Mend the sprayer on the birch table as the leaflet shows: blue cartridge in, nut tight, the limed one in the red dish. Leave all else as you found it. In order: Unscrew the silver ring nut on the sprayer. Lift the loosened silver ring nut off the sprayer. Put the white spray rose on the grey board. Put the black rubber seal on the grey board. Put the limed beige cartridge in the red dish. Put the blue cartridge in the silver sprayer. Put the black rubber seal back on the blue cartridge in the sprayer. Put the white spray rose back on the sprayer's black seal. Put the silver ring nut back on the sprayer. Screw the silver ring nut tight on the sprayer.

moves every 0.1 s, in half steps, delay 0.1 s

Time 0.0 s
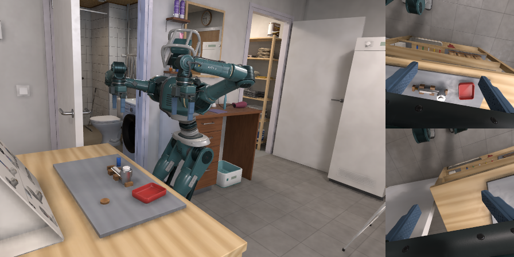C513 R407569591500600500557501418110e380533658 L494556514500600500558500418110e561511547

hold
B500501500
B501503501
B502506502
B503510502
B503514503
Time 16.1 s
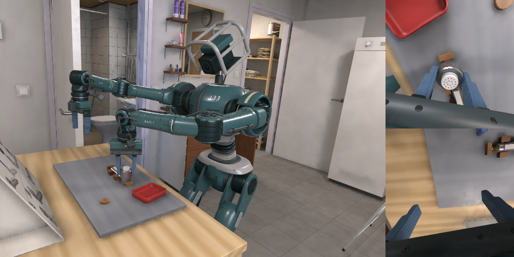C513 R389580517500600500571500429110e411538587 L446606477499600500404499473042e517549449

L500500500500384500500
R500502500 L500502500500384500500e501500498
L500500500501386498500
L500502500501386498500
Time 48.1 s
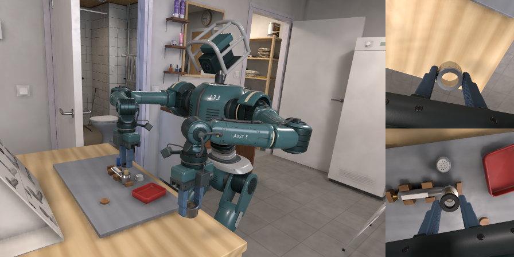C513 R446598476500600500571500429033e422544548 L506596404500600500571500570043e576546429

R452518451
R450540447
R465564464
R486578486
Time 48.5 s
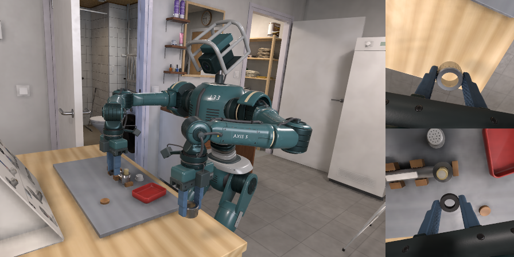C513 R436604467500600500571500429033e425546542 L506596404500600500571500570043e576546429

R498566499
R500542500
R500518500
hold
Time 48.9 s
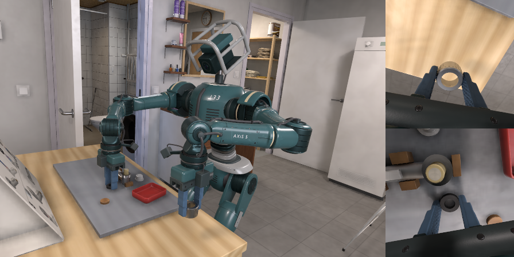C513 R435615466500600500571500430033e427552540 L506596404500600500571500570043e576546429

hold
R500500503500502500515
hold
R500500500
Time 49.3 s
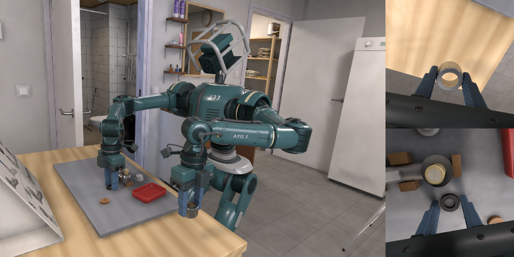C513 R436616466500600500570500429042e427552540 L506596404500600500571500570043e576546429

hold
R500498500
R500480500
R500458500
R500432500
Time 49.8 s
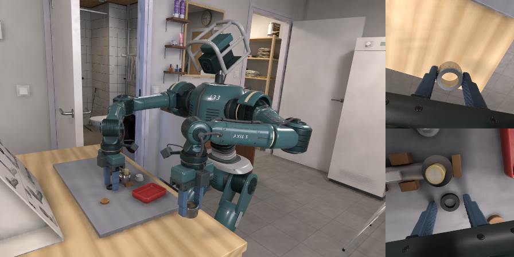C513 R436614466500600500570500429048e427552540 L506596404500600500571500570043e576546429

R505420507
R527436527
R550466550501498498490
R550488553
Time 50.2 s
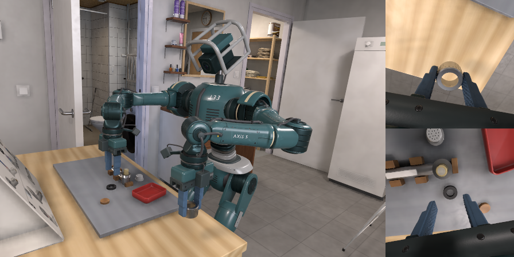C513 R438600468499600500570500429048e425545542 L506596404500600500571500570043e576546429

R539498541500500500500
R521502522
hold
hold
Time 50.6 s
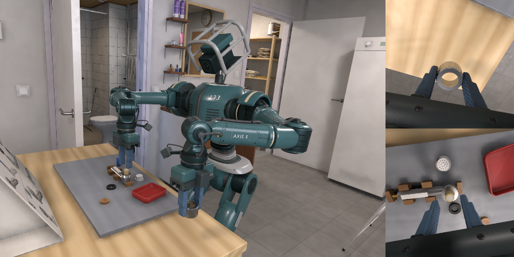C513 R446599477499600500571500429038e421544548 L506596404500600500571500570043e576546429

hold
hold
hold
R501514498500500500497
R501526498
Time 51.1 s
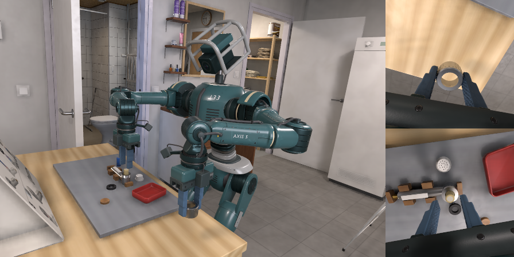C513 R446599477500600500571500429038e421544548 L506596404500600500571500570043e576546429

R500534500
R500530500
R500518500
hold
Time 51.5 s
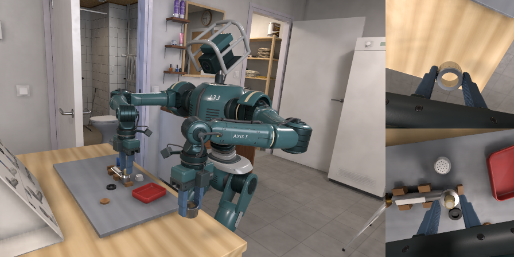C513 R446605477500600500571500429035e422547548 L506596404500600500571500570043e576546429

hold
R500500500500500500465
hold
hold
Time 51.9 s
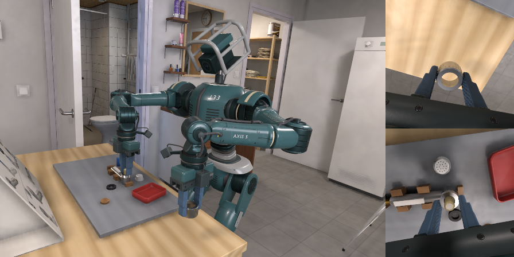C513 R446605477500600500571500429027e422548548 L506596404500600500571500570043e576546429

hold
hold
hold
R502498501
R502484501
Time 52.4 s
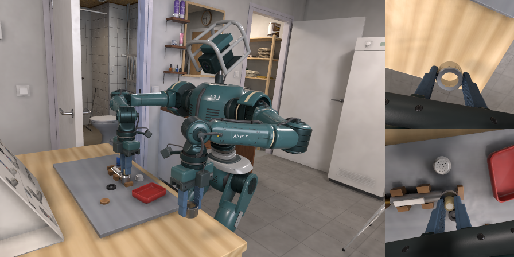C513 R446605477500600500571500429017e422548548 L506596404500600500571500570043e576546429

R500466500
R500456500
R499460502
R500476500
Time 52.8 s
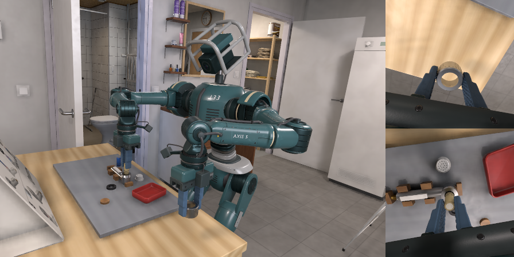C513 R446599477500600500571500429017e422545548 L506596404500600500571500570043e576546429

R500490500
hold
hold
R517500485
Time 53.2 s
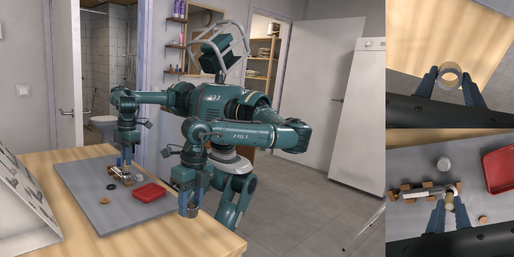C513 R446596477500600500571500429017e422543548 L506596404500600500571500570043e576546429

R536500470
R563502450
R577502436
R584504429
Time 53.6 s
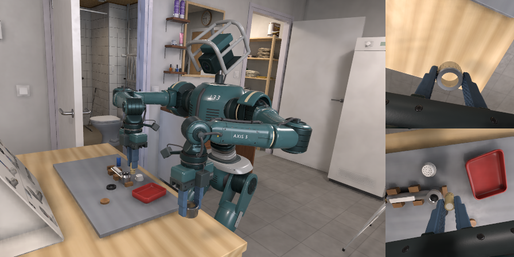C513 R455597469500600500571500429017e426543541 L506596404501600500571500570043e576546429

R581510434
R557524454
R531534474
R512526489
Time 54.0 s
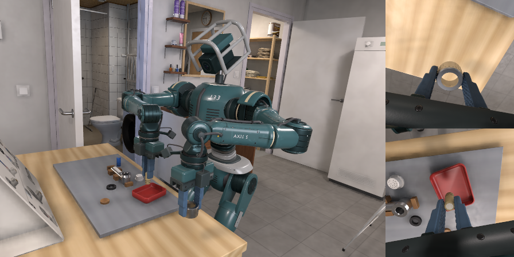C513 R470600457499600500571501429017e440544527 L506596404500600500571500570043e576546429

hold
hold
R499500502501500498500
hold
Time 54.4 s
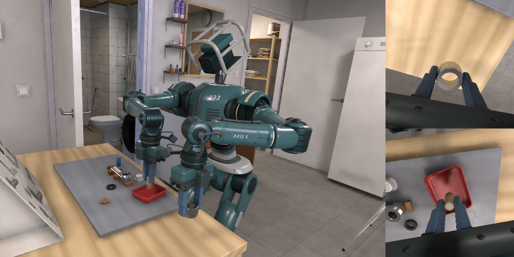C513 R471602456500600500571500429017e441546525 L506596404500600500571500570043e576546429

hold
R500516500
R500532500
R500534500
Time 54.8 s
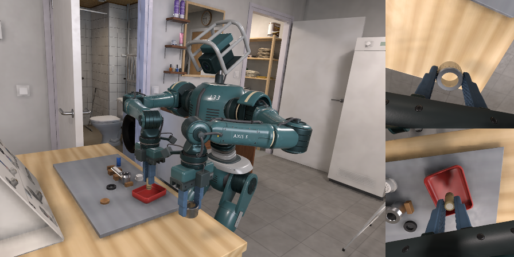C513 R471605456500600500571500429017e441547525 L506596404500600500571500570043e576546429

R500526500
hold
R500504500
hold
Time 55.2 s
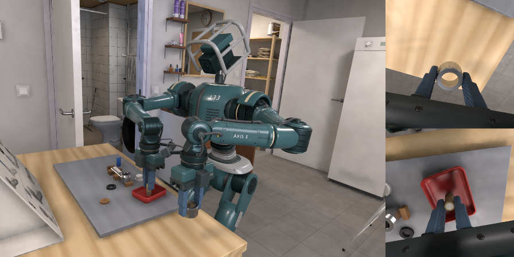C513 R471609456500600500571500429017e441550525 L506596404500600500571500570043e576546429

hold
R500502500500500500518
hold
hold
hold
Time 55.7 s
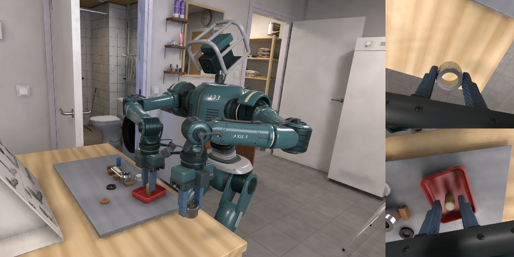C513 R470609456500600500571500429034e441550525 L506596404500600500571500570043e576546429

R500488500
R500466500
R486456517
R465462547
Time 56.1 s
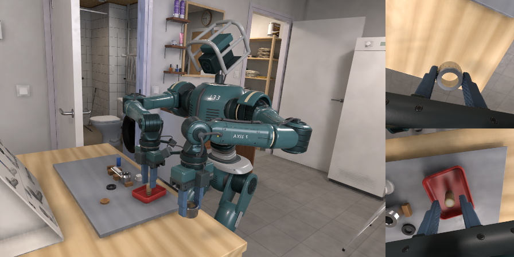C513 R470605457500600500571500429035e441548525 L506596404500600500571500570043e576546429

R446478575500500500521
R438490588
R435498591
R434500593
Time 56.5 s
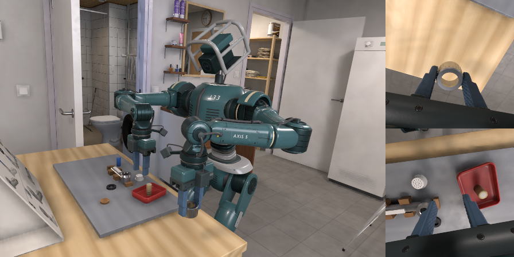C513 R459601472500600500571500429051e429545538 L505596404500600500571500570043e576546429

R433500595
R434502593
R435502591e459496600
R434502593502500501500e468494605
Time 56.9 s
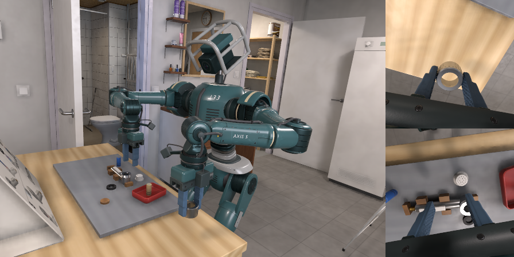C513 R446601492500600500571500429056e417546558 L506596404500600500571500570043e576546429

R435500591e475494608
R435502591
R444506580
R460514557
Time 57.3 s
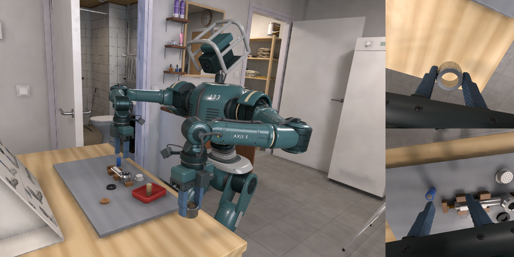C513 R432601511500600500571500429056e411545580 L506596404500600500571500570043e576546429

R478516531
hold
hold
hold
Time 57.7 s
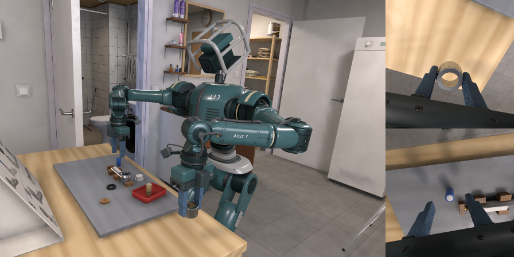C513 R428603517500600500571500429056e411546590 L506596404500600500571500570043e576546429

R500514500500500500479
R502526501
R503532502
R503530502
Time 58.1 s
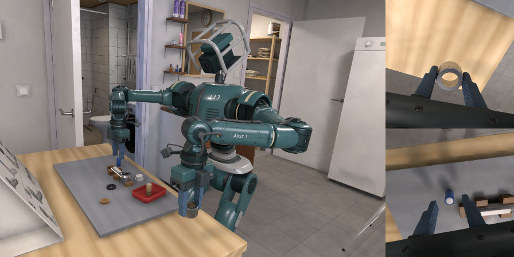C513 R428607517500600500571500429039e411547590 L506596404500600500571500570043e576546429

R500518500
R500508500
hold
R502500501500500500465
hold
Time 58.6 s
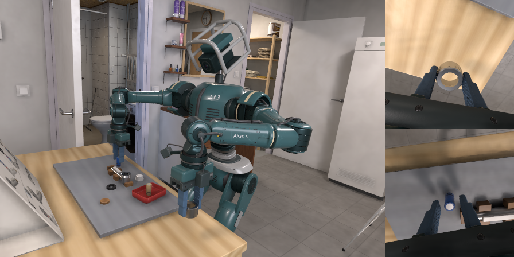C513 R428610517500600500571500429035e411549590 L506596404500600500571500570043e576546429

hold
hold
hold
hold
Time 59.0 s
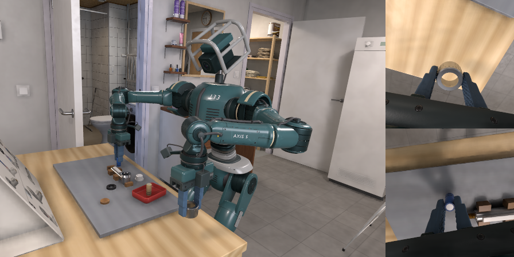C513 R429610517500600500571500429017e411549590 L506596404500600500571500570043e576546429

R500498500
R500488500
R500478500
R500472500
R500472500
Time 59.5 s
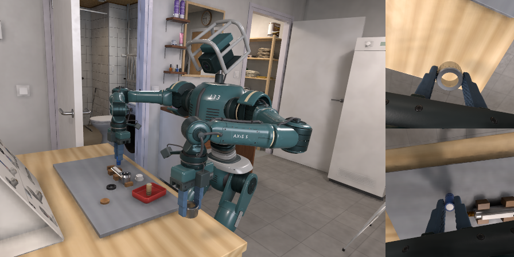C513 R429608517500600500571500429017e411548590 L506596404500600500571500570043e576546429

R500482500
hold
hold
R501482498
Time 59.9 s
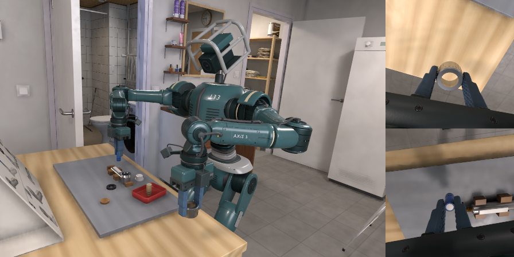C513 R429604517500600500571500429017e411546590 L506596404500600500571500570043e576546429

R505466491
R516462464
R528470436
R536482416e507486411
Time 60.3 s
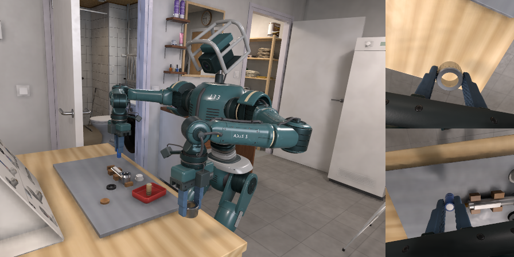C513 R430599514500600500571500429017e411545587 L506596404500600500571500570043e576546429

R541492410e513490406
R542498408e522492402
R543502407
R541500407
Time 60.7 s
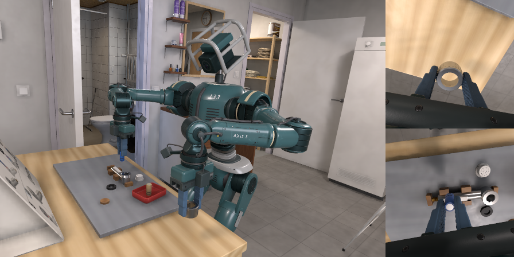C513 R438596496500600501571501429017e414542566 L506596404501600500571500570043e576546429

R537502415
R527512437
R515520466
R506516487
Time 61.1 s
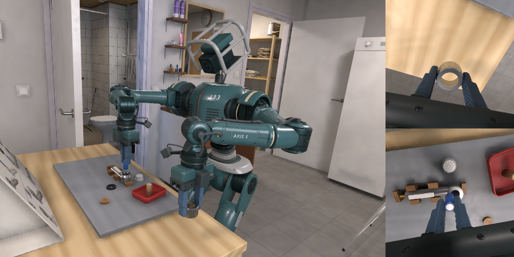C513 R445597478500600501571501429017e421543549 L506596404500600500571500570043e576546429

hold
hold
hold
R499502502
R499504502
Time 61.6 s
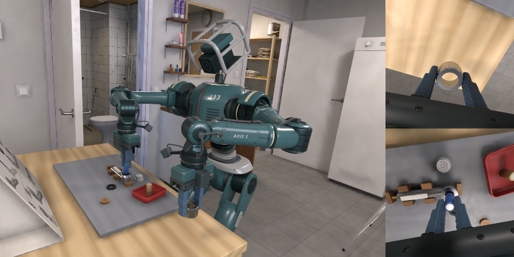C513 R446599477500600500571500429017e422544548 L506596404500600500571500570043e576546429

R500506500
R500506500
R500508500
R500510500
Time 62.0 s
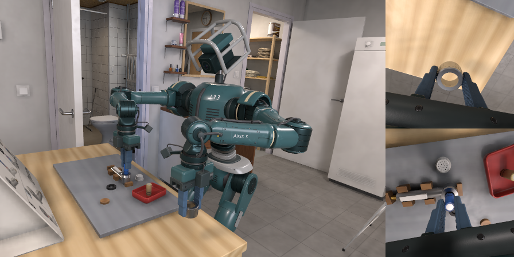C513 R446600477500600500571500429017e422544548 L506596404500600500571500570043e576546429

R500512500
R500512500
R500512500
R500512500
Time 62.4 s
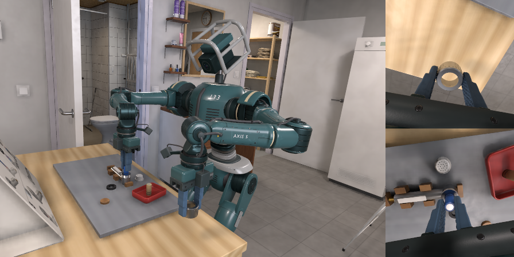C513 R446603477500600500571500429017e422545548 L506596404500600500571500570043e576546429

R500512500
R500510500
R500510500
hold
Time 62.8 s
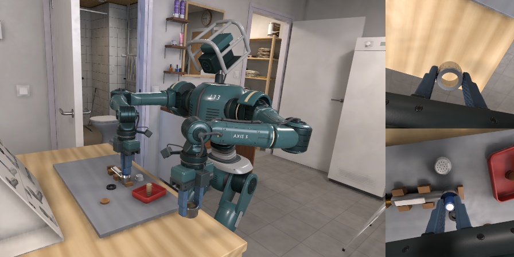C513 R446605477500600500571500429017e422547548 L506596404500600500571500570043e576546429

hold
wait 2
R500502500500500500518
hold
hold
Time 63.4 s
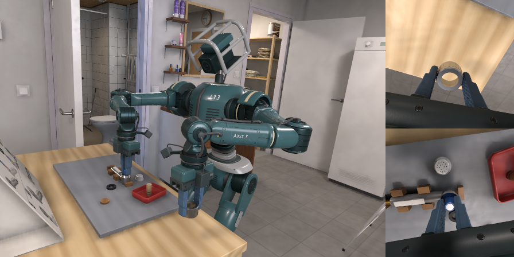C513 R446606477500600500571500429017e422547548 L506596404500600500571500570043e576546429

hold
hold
hold
R498490499
R498470499
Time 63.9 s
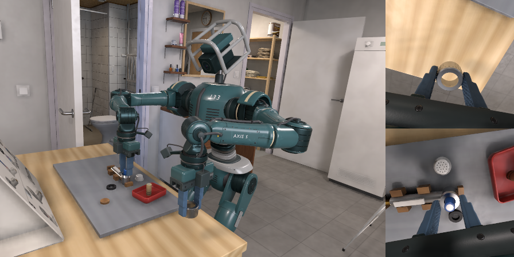C513 R446606477500600500571500429035e422547548 L506596404500600500571500570043e576546429

R484462485500500500523
R460470458
R447500445
R455534451
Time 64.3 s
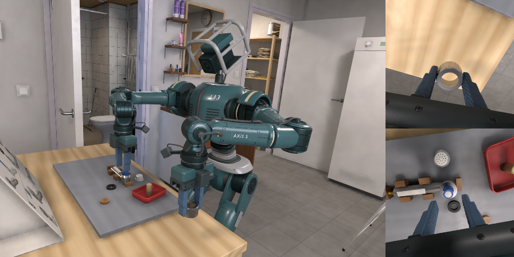C513 R442600473500600500571500429048e423544545 L506596404500600500571500570043e576546429

R472556470
R487558487
R497542498
R500520500
